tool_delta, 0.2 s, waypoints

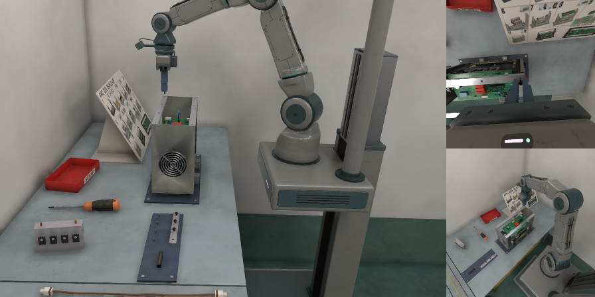R -191 356 1428, 0 100 0, -4 0 100, 8. Base. Camera 639, 2 38 93, 100 -6 0

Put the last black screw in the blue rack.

R497486494500500500498 B500500500
